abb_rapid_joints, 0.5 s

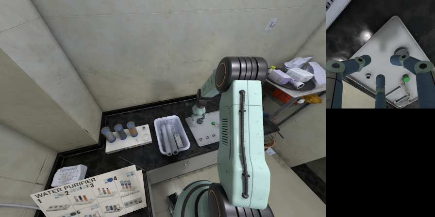R joints 21 41 100 0 31 51, 482 -204 141, 4 -5 -100, 29 -95 6, 40, tips 0 -28 146, 24 14 146, -24 14 146. Torso joints 306. Base. Head -16 48. Camera 46 188 827, 65 -18 -74, -27 -96 0
MoveAbsJ [21.5,40.9,99.9,0.3,30.6,51.4], vmax, fine, tool0;
g_MoveTo 39.6;
Set_thumb [0.0,-28.0,146.3];
Set_index [23.9,13.8,146.3];
Set_middle [-24.1,13.8,146.5];
Set_torso [306.5];
Set_base [0.0,0.0,0.0];
Set_head [-15.7,47.6];

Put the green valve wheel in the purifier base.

MoveAbsJ [33.9,51.1,87.9,3.3,31.3,19.9], vmax, fine, tool0;
g_MoveTo 40.2;
Set_thumb [0.0,-28.2,146.4];
Set_index [24.6,14.3,146.6];
Set_middle [-24.2,14.2,146.7];
Set_base [0.0,-0.1,0.0];
